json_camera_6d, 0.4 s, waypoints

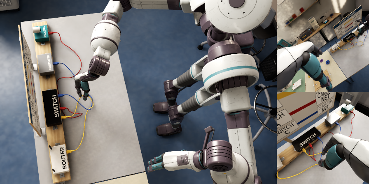R -298 18 1637, -8 84 53, -67 -44 60, 10, tips 22 37 153, 23 79 155, 8 55 93. L 119 277 1189, -13 36 92, 98 -7 16, 119, tips 21 14 152, 30 -130 154, 6 -130 154. Base. Camera 1711, 12 -36 -92
{"right": {"position": [-0.298, 0.018, 1.637], "rotation": [-0.737, 0.308, -0.602, -0.671, -0.438, 0.598], "gripper": 0.010, "thumb": [0.022, 0.037, 0.153], "index": [0.023, 0.079, 0.155], "middle": [0.008, 0.055, 0.093]}, "left": {"position": [0.119, 0.277, 1.189], "rotation": [-0.128, -0.930, 0.344, 0.984, -0.075, 0.165], "gripper": 0.119, "thumb": [0.021, 0.014, 0.152], "index": [0.030, -0.130, 0.154], "middle": [0.006, -0.130, 0.154]}, "base": [0.000, 0.000, 0.000]}

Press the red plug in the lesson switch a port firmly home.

{"right": {"position": [-0.338, 0.024, 1.658], "rotation": [-0.938, 0.013, -0.347, -0.316, -0.440, 0.840], "gripper": 0.010, "thumb": [0.022, 0.037, 0.153], "index": [0.023, 0.079, 0.155], "middle": [0.008, 0.054, 0.093]}, "left": {"position": [0.120, 0.277, 1.189], "rotation": [-0.128, -0.930, 0.343, 0.984, -0.075, 0.164], "gripper": 0.119, "thumb": [0.021, 0.014, 0.152], "index": [0.030, -0.130, 0.154], "middle": [0.006, -0.130, 0.154]}, "base": [0.000, 0.000, 0.000]}
